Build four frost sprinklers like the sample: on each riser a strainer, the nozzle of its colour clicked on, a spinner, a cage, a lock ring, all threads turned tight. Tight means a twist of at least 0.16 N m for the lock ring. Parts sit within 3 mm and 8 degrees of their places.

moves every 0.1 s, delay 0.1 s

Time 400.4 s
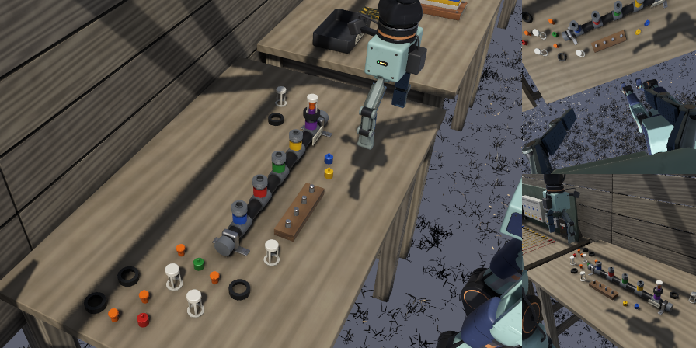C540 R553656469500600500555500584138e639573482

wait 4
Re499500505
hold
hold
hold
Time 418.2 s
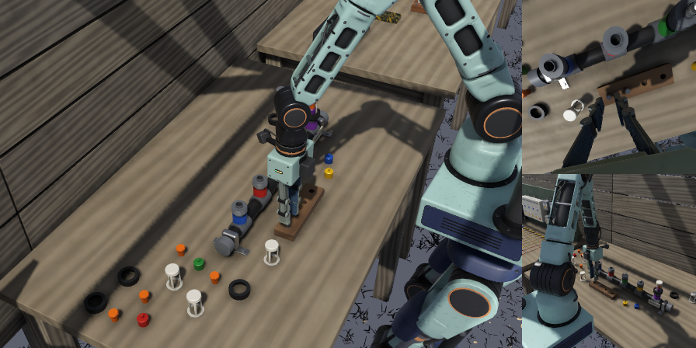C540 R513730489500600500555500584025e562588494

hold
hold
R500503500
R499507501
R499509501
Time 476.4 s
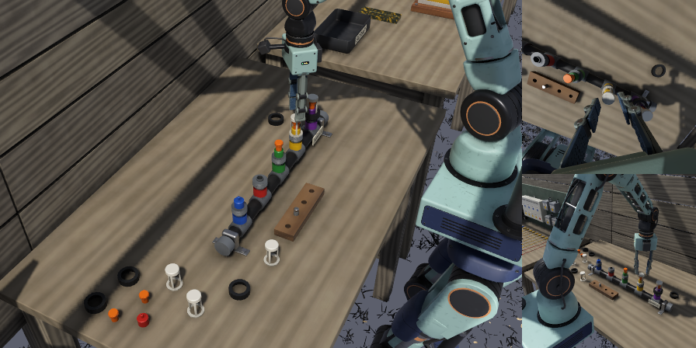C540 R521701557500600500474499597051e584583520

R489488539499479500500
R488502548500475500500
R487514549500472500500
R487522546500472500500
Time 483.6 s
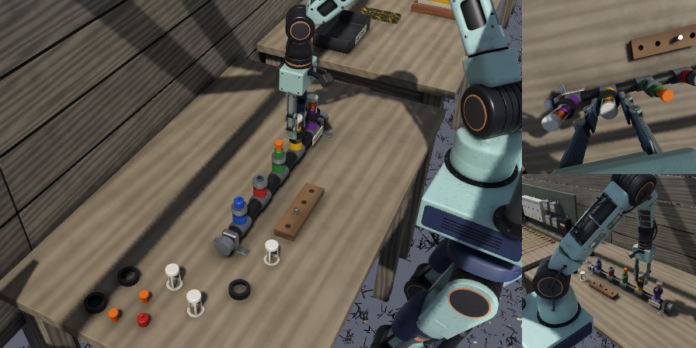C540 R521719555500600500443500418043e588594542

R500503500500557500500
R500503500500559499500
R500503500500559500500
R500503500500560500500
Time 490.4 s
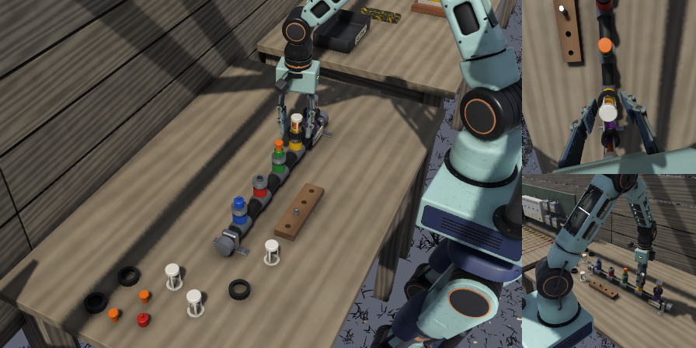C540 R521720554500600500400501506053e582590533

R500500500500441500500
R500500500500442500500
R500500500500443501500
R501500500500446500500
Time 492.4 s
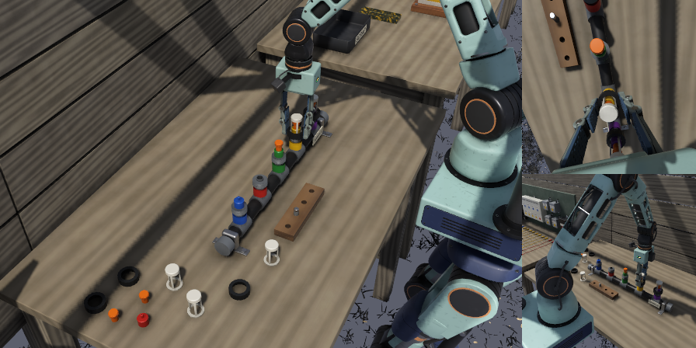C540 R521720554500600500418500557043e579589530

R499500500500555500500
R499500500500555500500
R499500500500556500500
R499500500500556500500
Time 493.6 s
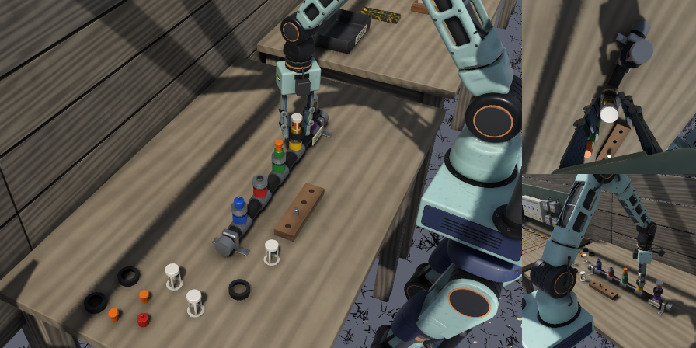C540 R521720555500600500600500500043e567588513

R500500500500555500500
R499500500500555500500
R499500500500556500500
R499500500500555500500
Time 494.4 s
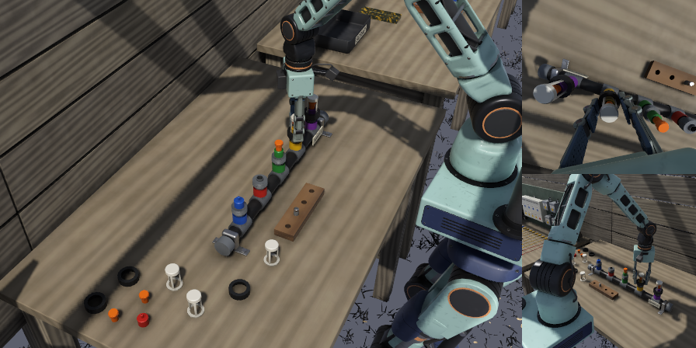C540 R521720554500600500488500401043e558592500

R499500500500554500500
R499500500500545500500
R499500501500532500500
R499500501500518500500
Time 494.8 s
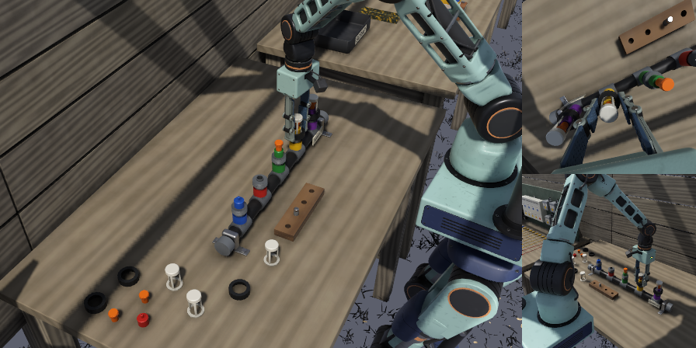C540 R521720554500600500429500430043e554594495

hold
hold
R500500500500500500500
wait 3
R500500500500499500510
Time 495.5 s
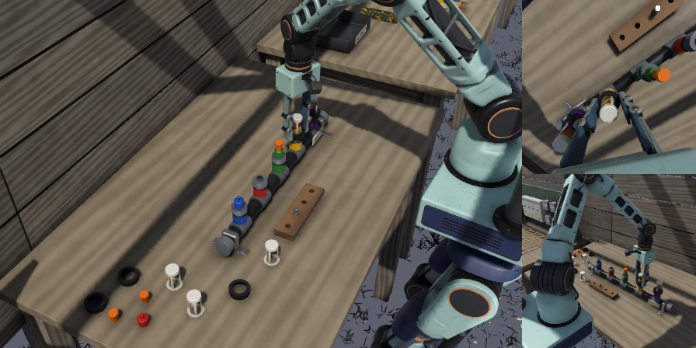C540 R521720554500600500424500434043e554595494

hold
hold
hold
hold
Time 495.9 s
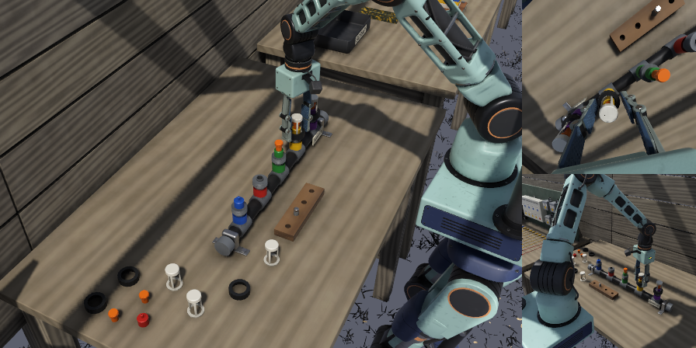C540 R521720554500600500425500434053e554595495

R500500500500489500500
R500500501500472500500
R500500501500458500500
R500500501500449500500
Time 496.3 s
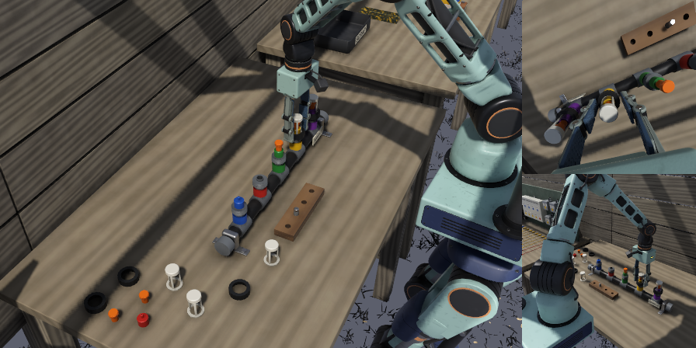C540 R521720555501600500454500411053e556593498

R499499500500445500500
R500499500500444501500
R500500500500445501500
R500500500500445500500
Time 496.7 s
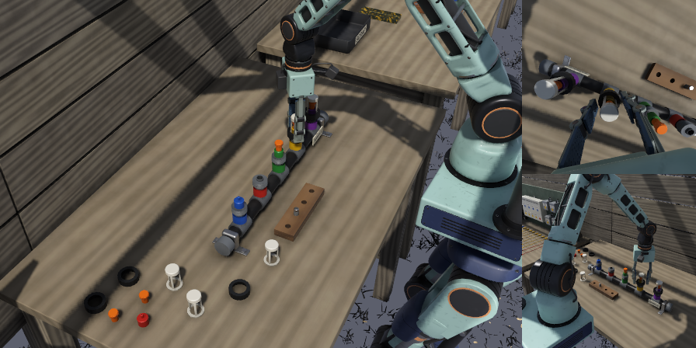C540 R521720555500600500536500407053e561590504

R500500500500445500500
R500500500500444500500
R500500500500444500500
R500500500500444500500
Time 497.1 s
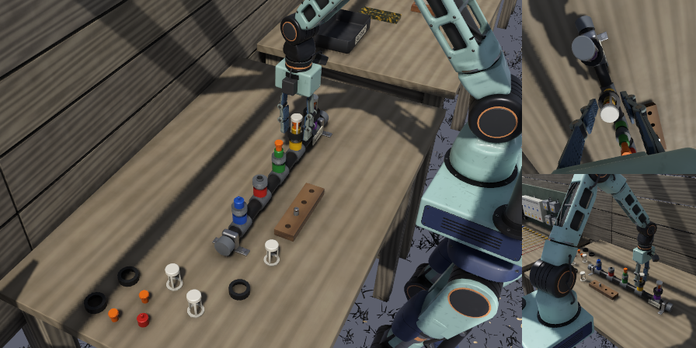C540 R521720555500600500594500466053e566589510

R500500500500445500500
R500500500500444500500
R500500500500444500500
R500500500500445500500
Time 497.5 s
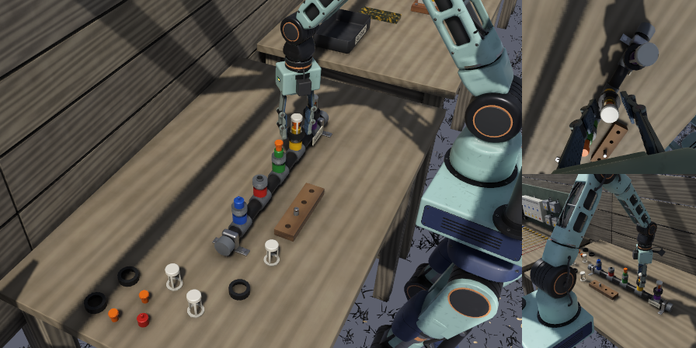C540 R521720555500600500588500547053e570588516

R500500500500445500500
R500500500500445500500
R500500500500444500500
R500500500500445500500
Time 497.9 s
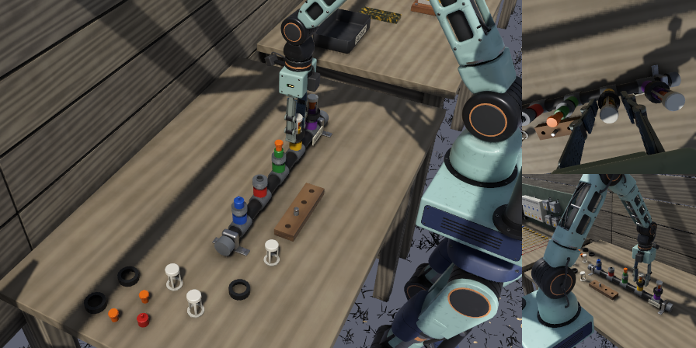C540 R521720555500600500522500597053e574588522

R501500500500445500500
R501500500500444500500
R500500500500444500500
R499500500500445500500
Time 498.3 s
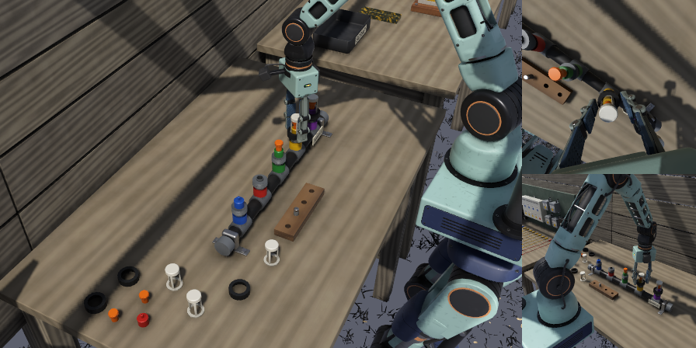C540 R521720555500600500442500581053e577589528

R500500500500445500500
R500500500500445500500
R500500500500449500500
R500500500500454500486
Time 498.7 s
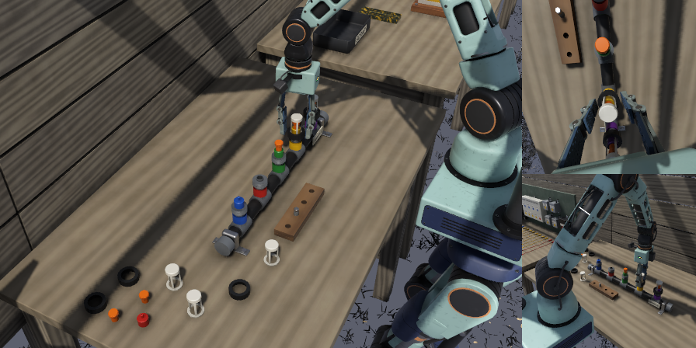C540 R521720555501600500401501513053e581590534

R500500500500469500500
R500500500500487500500
hold
hold
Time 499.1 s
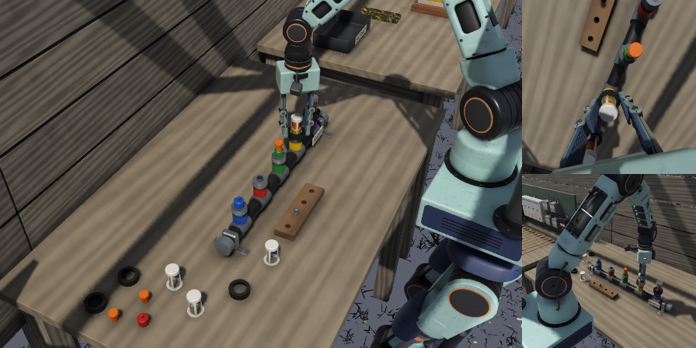C540 R521720555501600500401501484043e583591536

R500500500500511501495
R500500500500529501500
R500501500500544500500
R500501500500551500500
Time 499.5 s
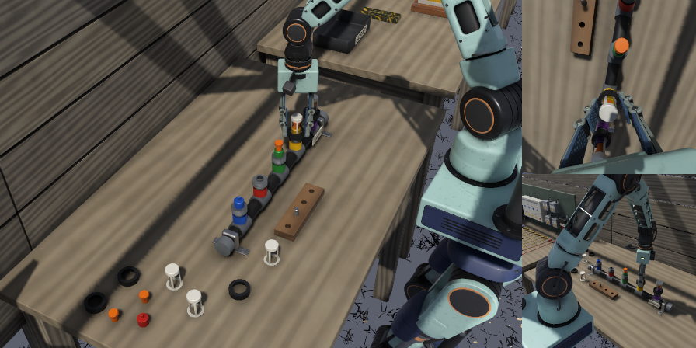C540 R521720555500600500403501523043e581590533

R499501500500555500500
R499501500500557500500
R499501500500556500500
R499501500500558500500
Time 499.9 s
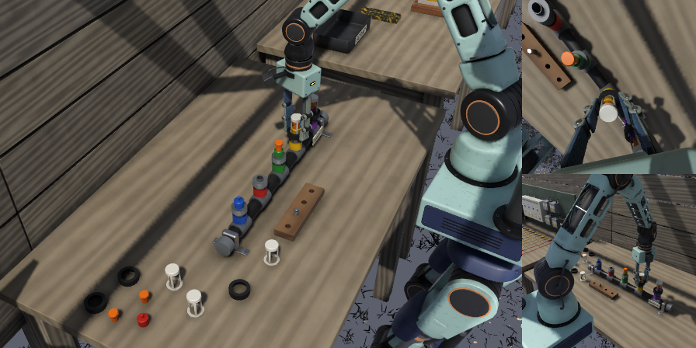C540 R521720555500600500452500588043e577588527

R499501500500557500500
R499500500500555500500
R499500500500557500500
R499500500500556500500
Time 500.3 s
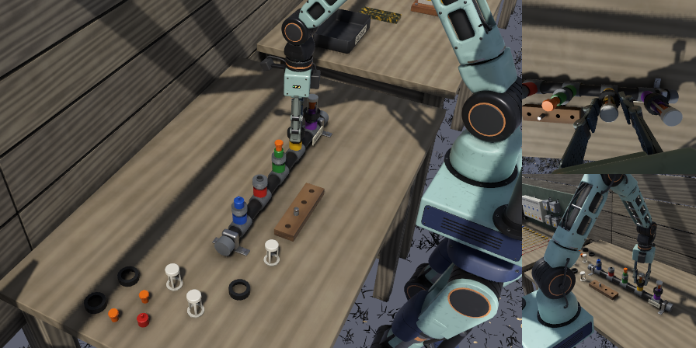C540 R521720554500600500536500593043e573588520

R499500501500556500500
R499500501500557500500
R499500501500557500500
R499500501500557500500
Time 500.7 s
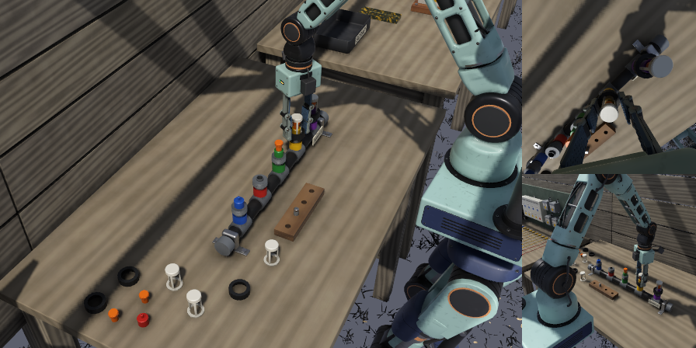C540 R521720554500600500594500533043e569588515

R499500501500556500500
R499500501500556500500
R500501501500557500500
R500501501500558500500
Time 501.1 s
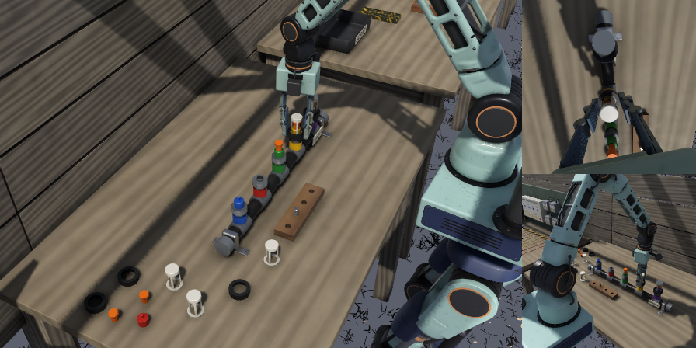C540 R521720554500600500587500451043e565589509

R500501501500557500500
R500501501500557500500
R500501501500556499500
R500501501500556499500
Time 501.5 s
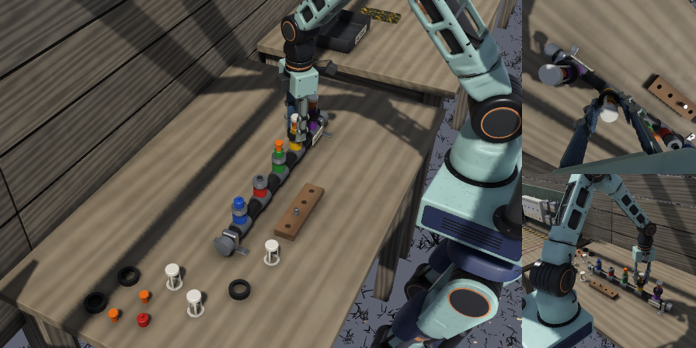C540 R521720554500600500519500402043e560591503

R500500501500549500500
R500500500500536500500
R500500500500521500500
R500500500500509500500
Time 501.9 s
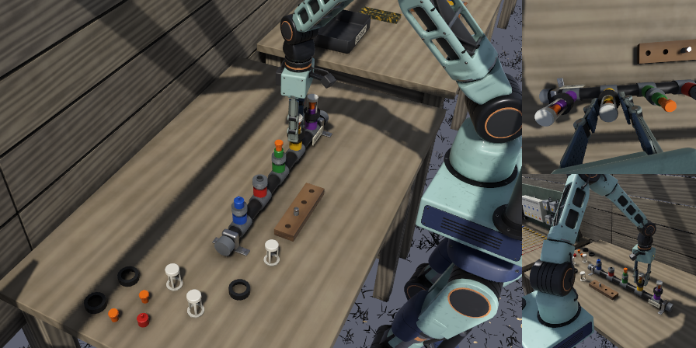C540 R521720555500600500465500406043e556593498

hold
hold
R500500500500501500514
hold
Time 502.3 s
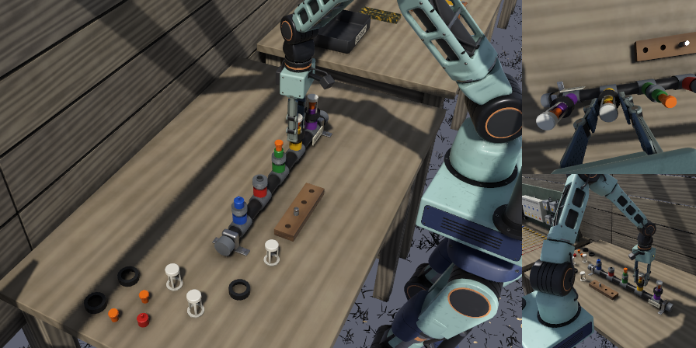C540 R521720555500600500463500407043e556593498

hold
hold
R500499500
R501492500
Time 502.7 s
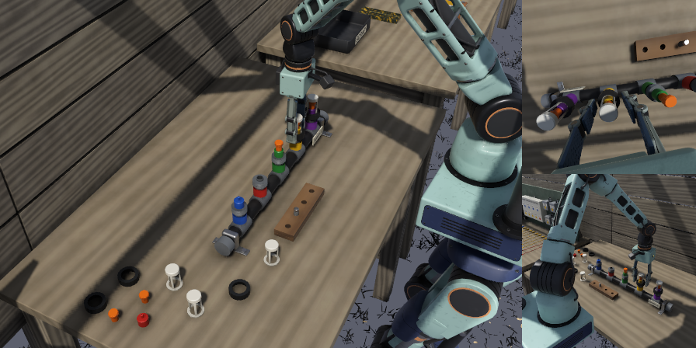C540 R521720555500600500463500407057e556593498

R500484500
R500475500
R500469500
R501466500
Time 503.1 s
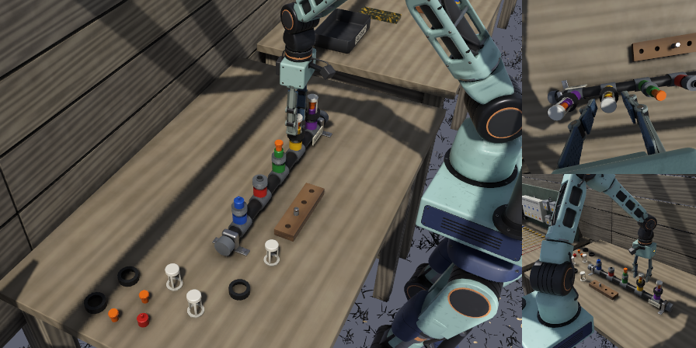C540 R521710555500600501463500407057e562589495

R500468500
R500475500
R500482500
R500491500
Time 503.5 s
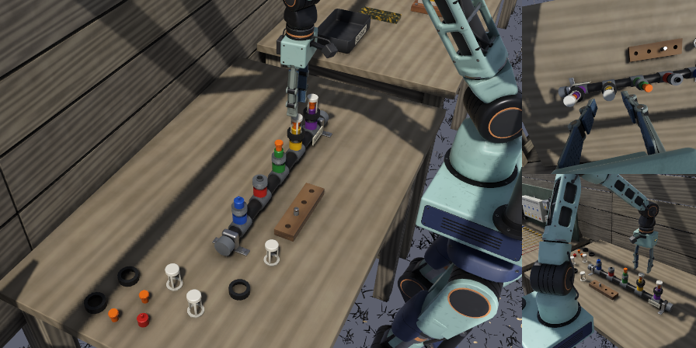C540 R521698555500600500463500407057e567585494

hold
hold
hold
B500501500
B500504500
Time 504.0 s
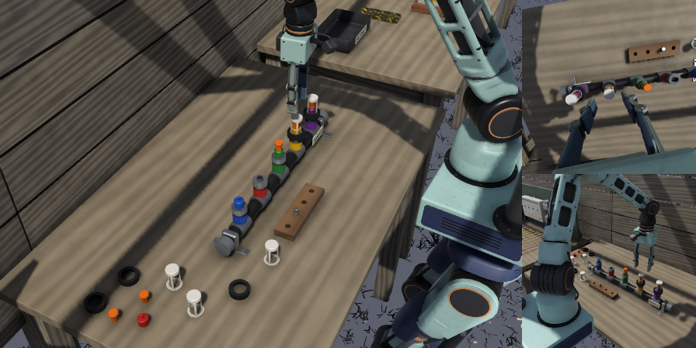C540 R521698555500600500463500407057e567585493

B499508500
B498513500
B498517500
B498521500
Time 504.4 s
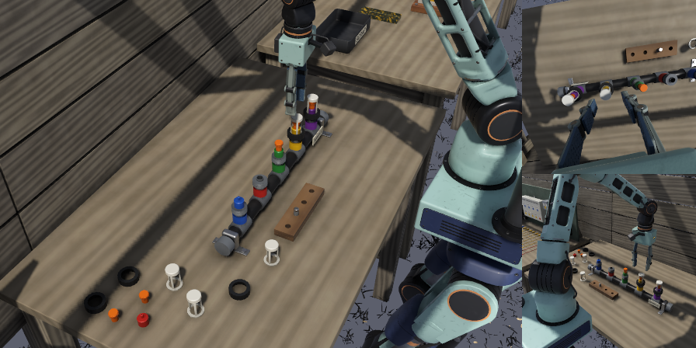C540 R519698551500600500463500407057e565585489

B498524500
B498527499
B497530499
B497532500
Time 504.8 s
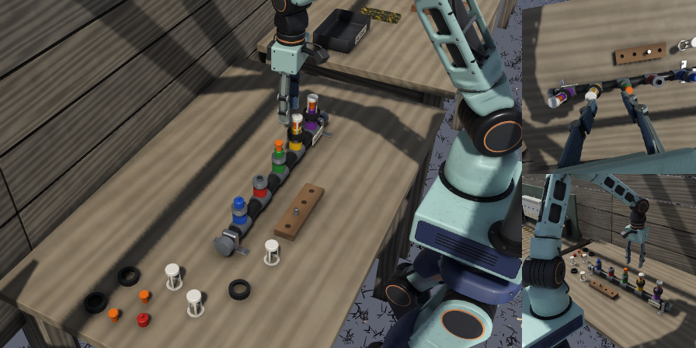C540 R514698541500600500462500407057e560585479

B496534500
B496535500
B497537499
B497538499
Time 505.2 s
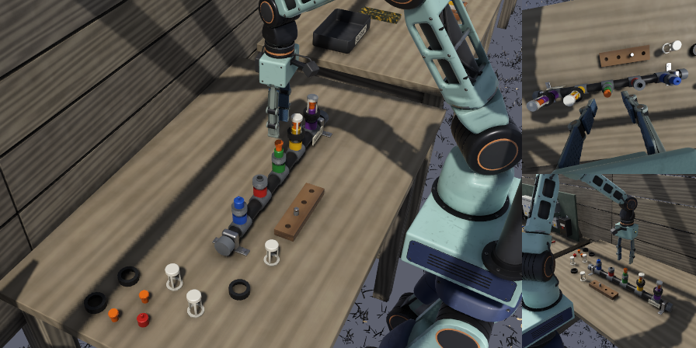C540 R507698528500600500462500407057e552585465

B496537500
B496537500
B497536499
B497535499
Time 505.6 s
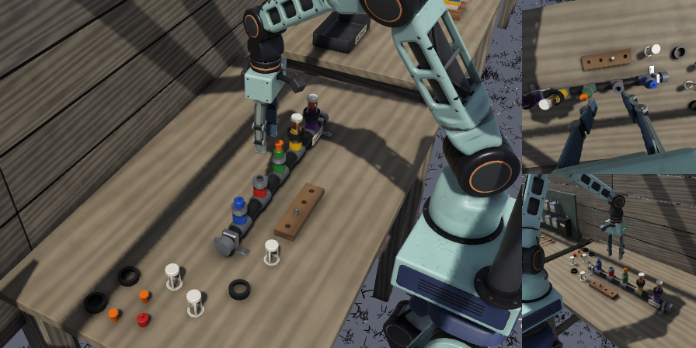C540 R499698513500600500462500407057e545585450

B497534500
B497532500
B497529500
B497525500
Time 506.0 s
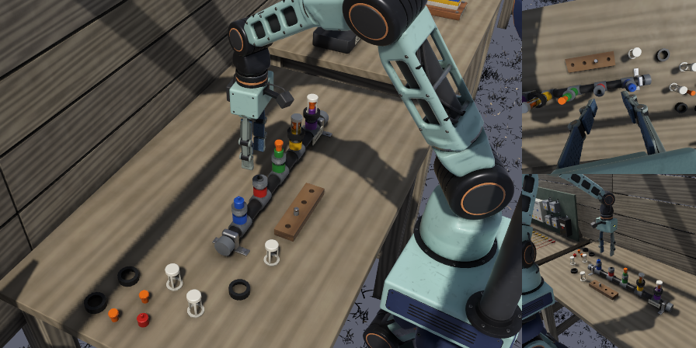C540 R492698500500600500462501407057e538585438

B497522500
B498519499
B499515499
B499511500
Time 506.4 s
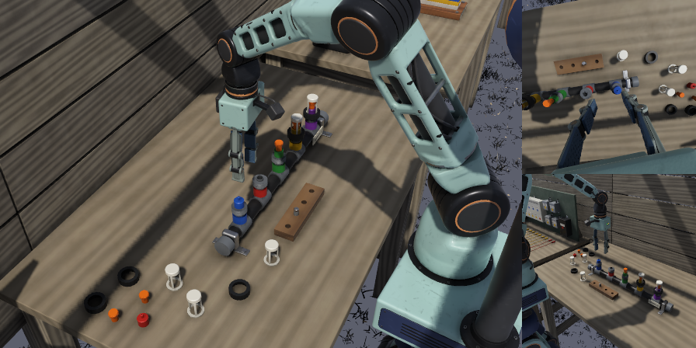C540 R488698492500600500462501407057e534585430

B499507500
hold
hold
hold
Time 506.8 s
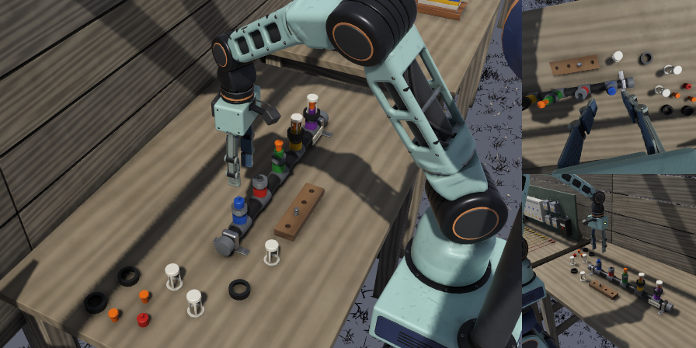C540 R487698490500600500462501408057e533585429

hold
hold
R507505502500495500500
R515511505500487500468
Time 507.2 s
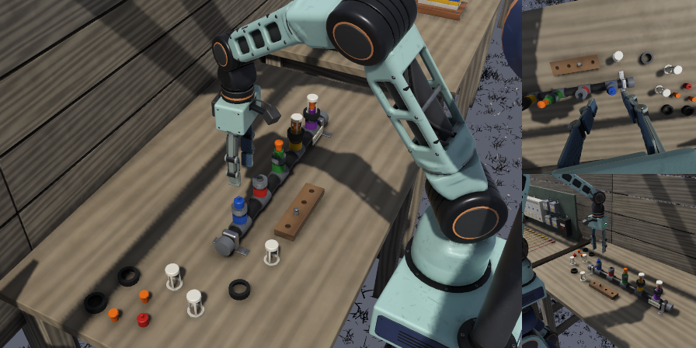C540 R487698490500600500463500407057e534584429

R524518509500476500500
R532523511500466500500
R534526511500459500500
R533527511500455500500
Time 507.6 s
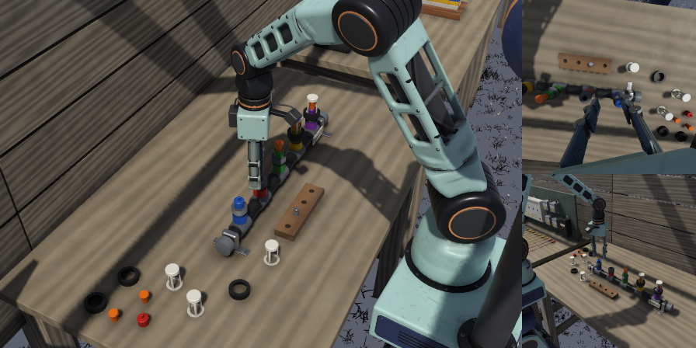C540 R499707494500600500504500400030e537583436

R532529511500454500500
R532531511500455500500
R527531509500462500500
R521530507501469500500
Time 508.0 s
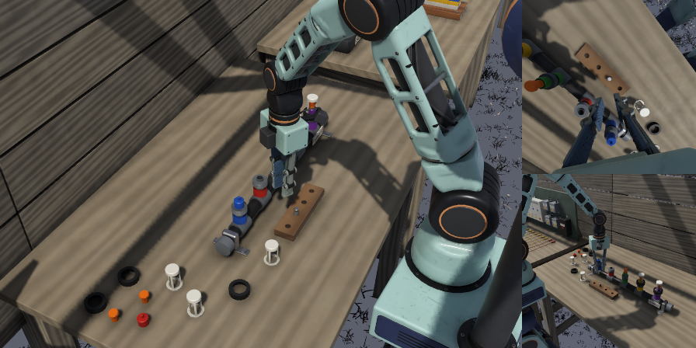C540 R513720498500600500565500424025e539585447

R513525504501481500500
R507517502500492500500
R503510500
R500504500
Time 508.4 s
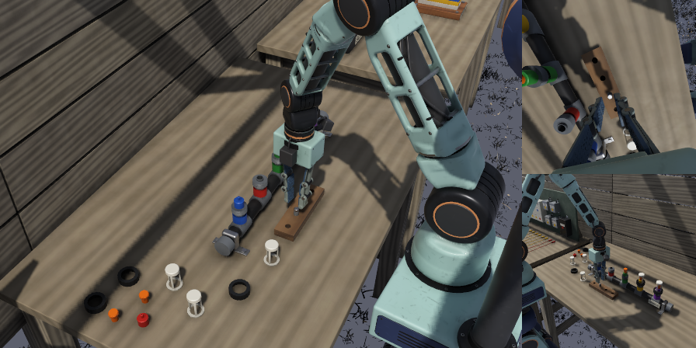C540 R518730499500600500581500442025e538587453

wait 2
R500500500
hold
R500501500
R501504500
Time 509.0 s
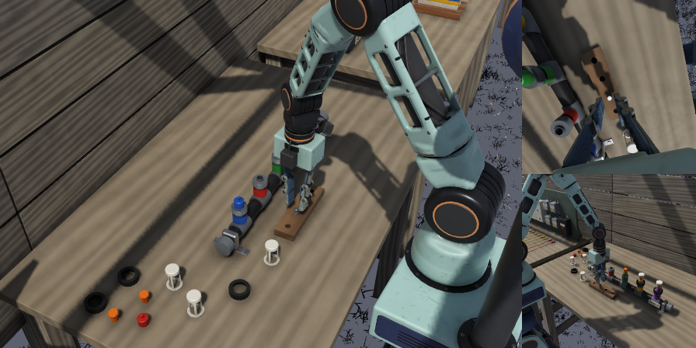C540 R518730499500600500581500442025e537588454

R501507499
R500509499
R500509499
R500506500
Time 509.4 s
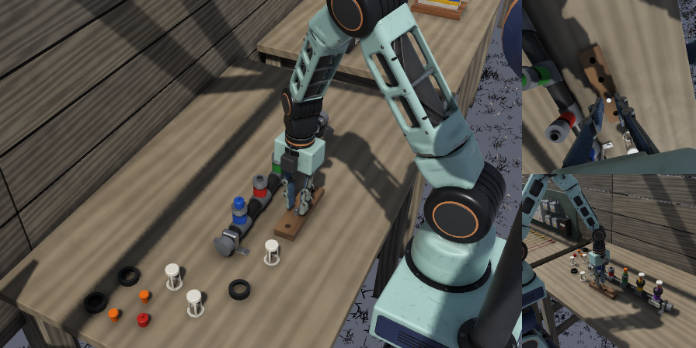C540 R518734499500600500581500442025e536589456

R500502500
hold
R500500500500500500485
hold
hold
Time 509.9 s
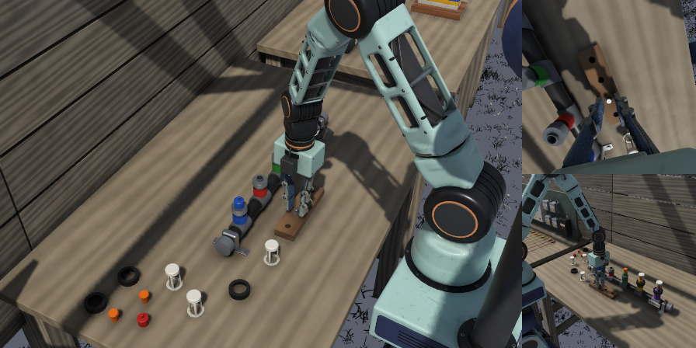C540 R518734499500600500581500442023e536590456

hold
R500500500500500500497
hold
hold
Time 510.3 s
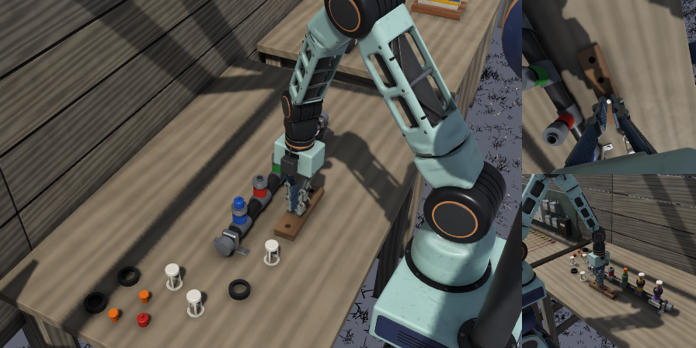C540 R518734499500600500581500442011e536590456

R500489500
R499477501500498500500
R496463502500494500500
R490455505500489499500
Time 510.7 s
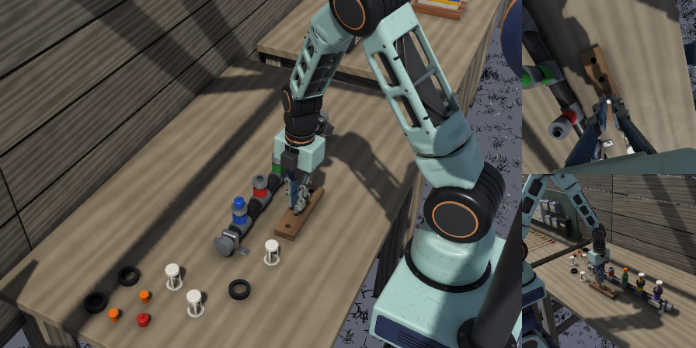C540 R518728499500600500583500444011e540585451

R480455510500485499500
R471461514500484500500
R465474517500486500500
R463486518500488500500
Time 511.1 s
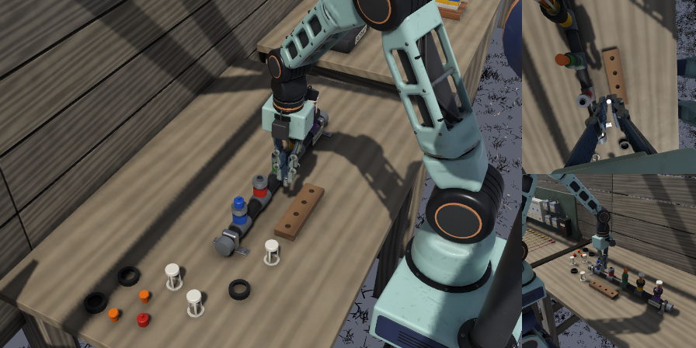C540 R508709504500600500593500462011e543583447

R470498515500492500500
R481505510500496500500
R492506504
R497504501
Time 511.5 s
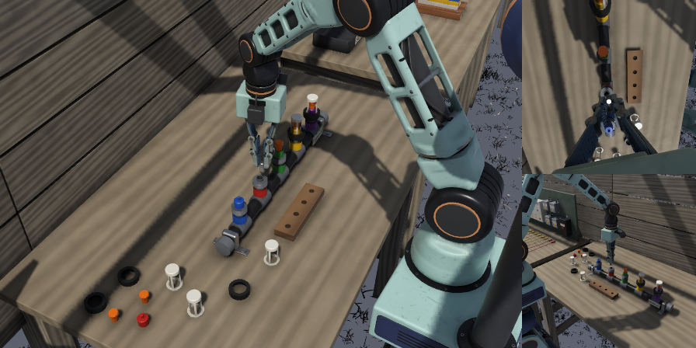C540 R498708510501600500596499472011e537587451

hold
hold
hold
R500503500
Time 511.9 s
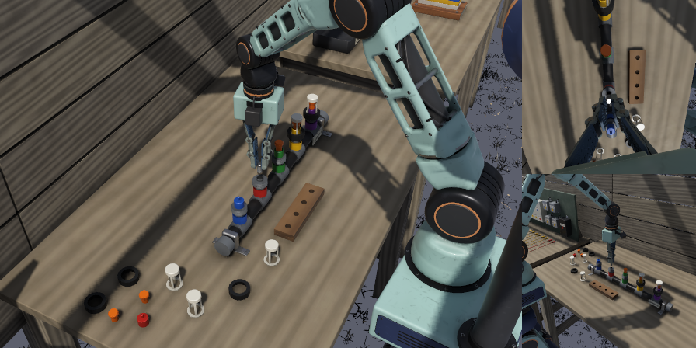C540 R497709510500600500596500472011e537587451

R500506500
R501508500
R500510501
R500511500
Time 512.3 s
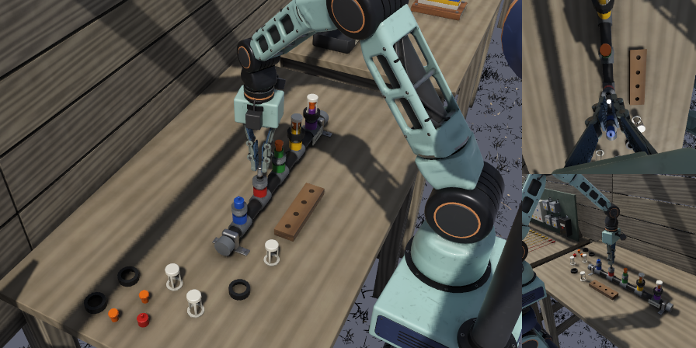C540 R497712510500600500596500472011e535588452

R500511500
R500510500
R500509500
R500506500
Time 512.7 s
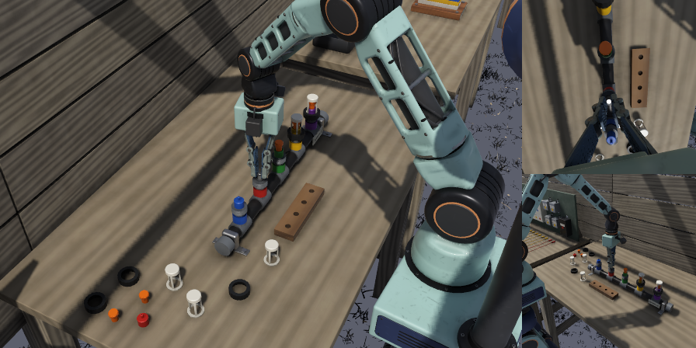C540 R497717510500600500596500472011e534590454

R500504500
hold
hold
R500500500
hold
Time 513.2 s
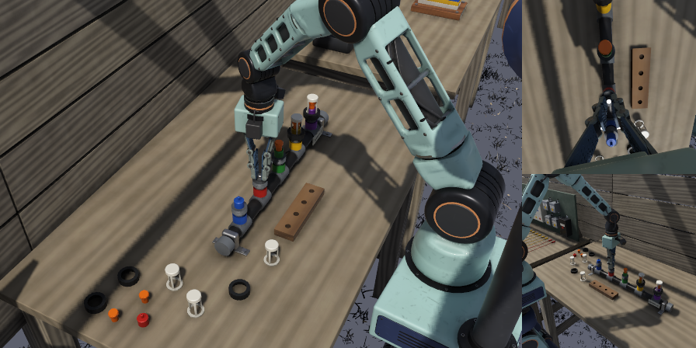C540 R497718510500600500596500472011e533590454

hold
hold
R500500500500500500511
hold
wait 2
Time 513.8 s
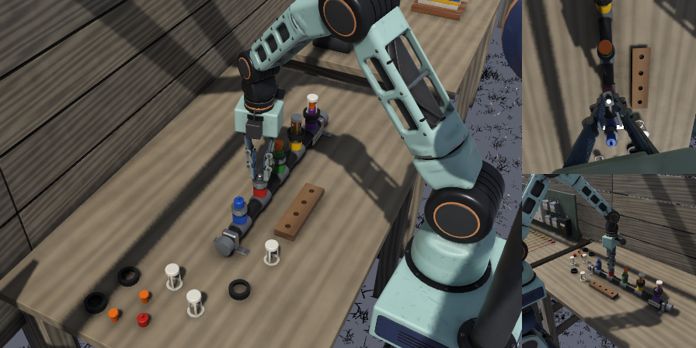C540 R497718510500600500596500472022e533590454

R500496500
R499487499
R494479492500498500515
R485477477500496500500
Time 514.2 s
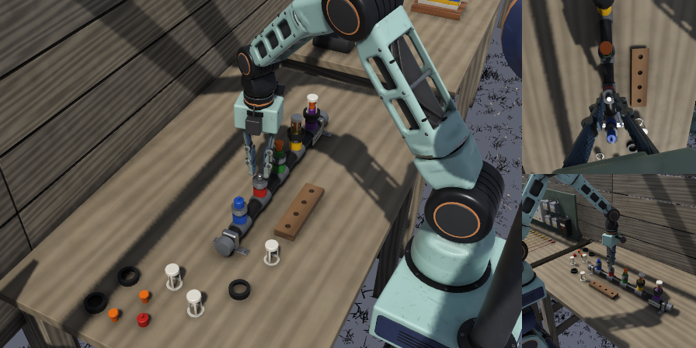C540 R496712509500600500596500473024e535588452

R475480465500495500500
R470487457500494500500
R469494456500493500500
R469498456499493500500
